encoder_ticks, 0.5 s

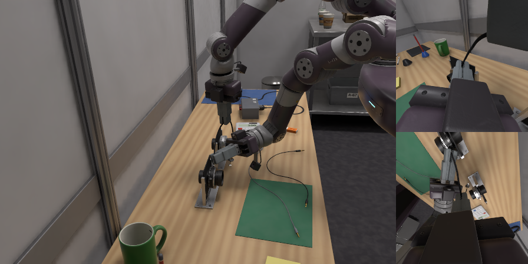R joints -21 56 0 78 -6 49 -43, 527 -34 209, -3 -9 -100, 93 -38 1, 3. L joints -43 85 23 50 88 -83 -41, 545 46 119, 73 67 -11, 62 -72 -32, 6. Torso joints 828. Base. Camera 397 925 632, 20 -88 -43, -98 -20 -5
1815,2690,2049,2932,1981,2609,1555,3,1563,3019,2306,2613,3050,1109,1577,6,828,0,0,2048

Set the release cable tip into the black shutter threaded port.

1813,2699,2046,2921,1982,2616,1556,0,1567,3018,2306,2612,3045,1106,1579,0,828,0,0,2048
